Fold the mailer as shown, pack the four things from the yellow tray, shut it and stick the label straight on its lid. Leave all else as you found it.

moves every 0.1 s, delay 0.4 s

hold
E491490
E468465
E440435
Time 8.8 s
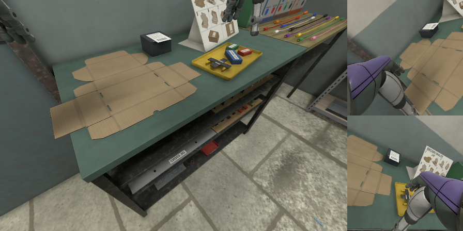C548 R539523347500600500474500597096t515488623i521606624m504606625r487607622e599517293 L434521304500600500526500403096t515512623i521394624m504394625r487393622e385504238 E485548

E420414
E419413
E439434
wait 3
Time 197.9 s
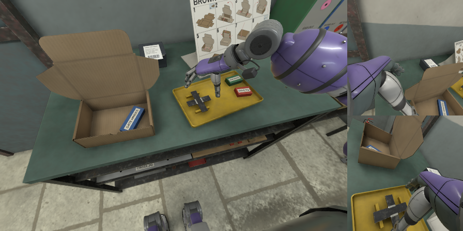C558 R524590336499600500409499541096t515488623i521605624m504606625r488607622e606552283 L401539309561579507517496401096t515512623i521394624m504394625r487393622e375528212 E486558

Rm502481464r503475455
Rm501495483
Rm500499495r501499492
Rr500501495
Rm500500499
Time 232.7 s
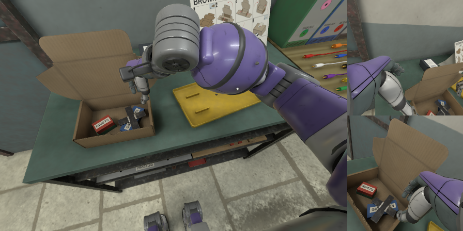C558 R477574316482598490443498582034t515522624i521571625m504571625r487572622e568559307 L401539309561579507517496401096t515512623i521394624m504394625r487393622e375528212 E486558

R545506529496507506500
R541508530497508505500
R526507520
R510503508500502501500
hold
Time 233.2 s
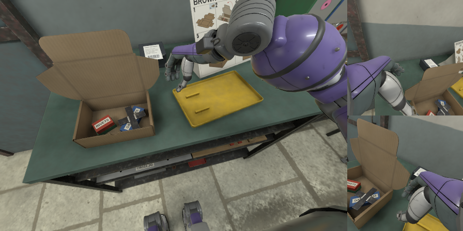C558 R501571326469594485450498587035t515522624i521571625m504571625r487572622e596555292 L401539309561579507517496401096t515512623i521394624m504394625r487393622e375528212 E486558

hold
B499501500
B497505499
B492512497
B486520496
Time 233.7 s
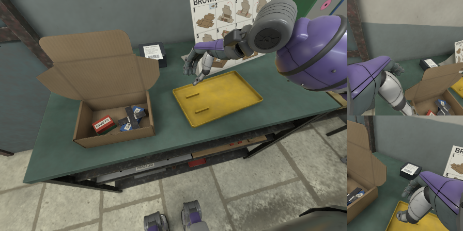C558 R513574334464592485457498590035t515522624i521571625m504571625r487572622e605551285 L401539310561579507517496401096t515512623i521394624m504394625r487393622e375528212 E486558

B480527495
B477531494
B476533493
B478532493
B481527494
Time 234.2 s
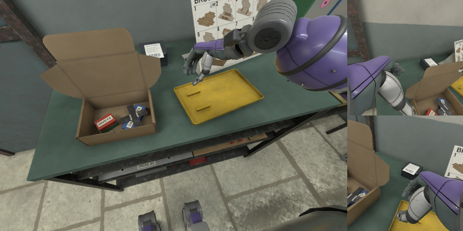C558 R512574334464592485457498590035t515522624i521571625m504571625r487572622e605551284 L401539309561579507517496401096t515512623i521394624m504394625r487393622e375528212 E486558

B486520495
B491512497
hold
hold
hold
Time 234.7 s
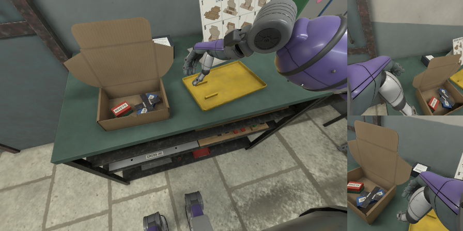C558 R513574334464592485457497590035t515522624i521571625m504571625r487572622e606551285 L401539310561579507517496401096t515512623i521394624m504394625r487393622e376528213 E486558

R500500500
hold
hold
hold
hold
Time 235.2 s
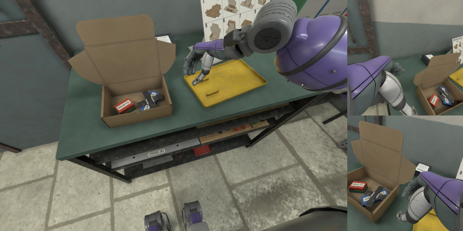C558 R512574334464592485457498590035t515522624i521571625m504571625r487572622e605551285 L401539309561579507517496401096t515512623i521394624m504394625r487393622e375528212 E486558

E514493
E540480
E570466
E586458
E582460
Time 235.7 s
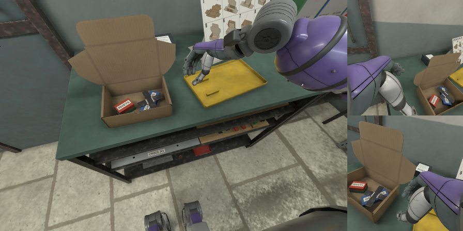C558 R513574334464592485457498590035t515522624i521571625m504571625r487572622e605551285 L401539310561579507517496401096t515512623i521394624m504394625r487393622e375528212 E486558

E556472
hold
hold
hold
hold
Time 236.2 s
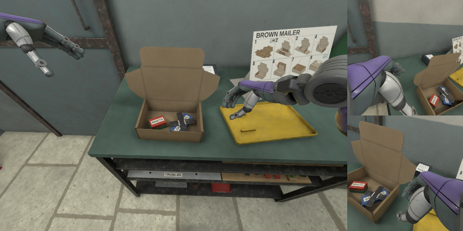C548 R546577321461592498490498599035t515522624i521571625m504571625r487572622e617554243 L433542336560579486482496402096t515512623i521394624m504394625r487393622e376532253 E506548

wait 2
R503487511499503505500 L513510507500499500500t500492502i500503501m500503500r500503500
R505475522499507510500 L527519514500498500500t500487501i500508501m500508500r500508500
R507468529498509513500 L535525518500498500500t500484501i500511501m500512500r500511500
R507469529498509513500 L535524519501497500500t500488500i500512500m500512500r500511500
R506469527499508512500 L533524517501497500500t500489500i500511500m500512500r500511500
